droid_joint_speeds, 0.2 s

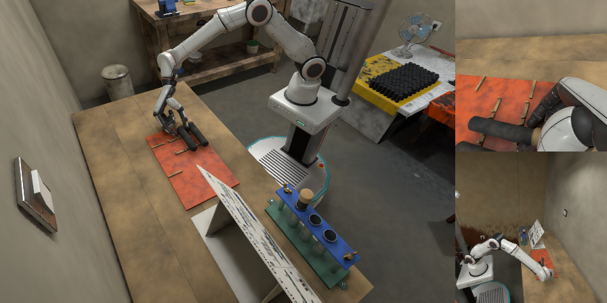R joints 37 44 82 28 69 -52, 660 -213 38, -14 68 -72, 93 -17 -34, 18, tips 21 39 177, 21 94 178, 9 62 105, -14 57 94, -30 55 85. Torso joints 466. Base. Camera 1067 513 782, -47 -48 -74, -74 68 3

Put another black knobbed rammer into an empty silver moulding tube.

[0.00, 0.00, 0.00, 0.00, 0.00, 0.00, 0.91, 0.001, 0.016, 0.000, 0.003, -0.022, 0.000, 0.000, 0.000, 0.000, 0.000, 0.000, 0.000, 0.000, 0.000, 0.000, 0.000, 0.000, 0.000, 0.00]
